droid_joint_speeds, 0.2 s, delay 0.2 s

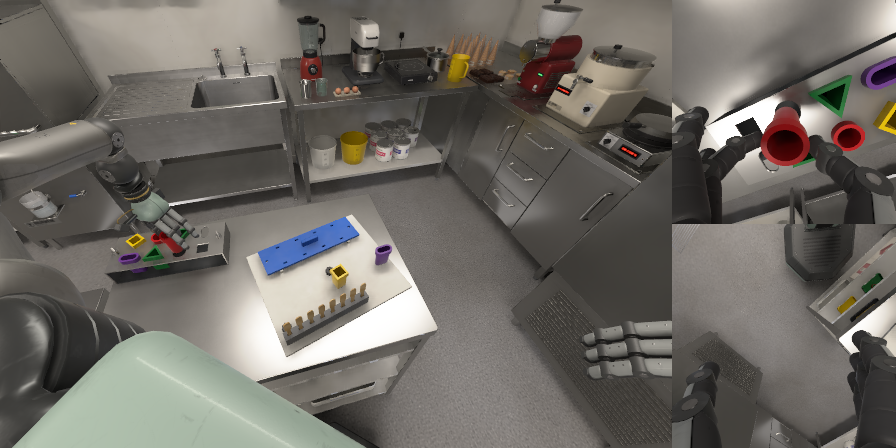R joints -17 129 29 135 -66 30 68, 378 -303 367, 0 0 -100, 0 100 0, 126, tips 0 -75 145, 23 74 147, 0 74 147, -23 74 147. L joints 101 84 -120 65 -74 12 -10, 375 703 151, 0 -5 -100, -14 99 -5, 41, tips 0 31 144, 23 -79 145, 0 -27 146, -23 -77 145. Torso joints 925. Base. Head 25 47. Camera 126 37 751, 61 29 -74, 43 -90 0

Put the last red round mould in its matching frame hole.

[0.00, 0.00, 0.00, 0.00, 0.00, 0.00, 0.00, 0.00, 0.000, 0.000, 0.000, 0.000, 0.000, 0.000, 0.000, 0.000, 0.000, 0.000, 0.000, 0.000, 0.00, 0.00, 0.00, -0.01, 0.00, 0.01, 0.00, 0.79, 0.000, 0.000, 0.000, 0.000, 0.000, 0.000, 0.000, 0.000, 0.000, 0.000, 0.000, 0.000, 0.000, 0.000, 0.000, 0.00, 0.00, 0.00]
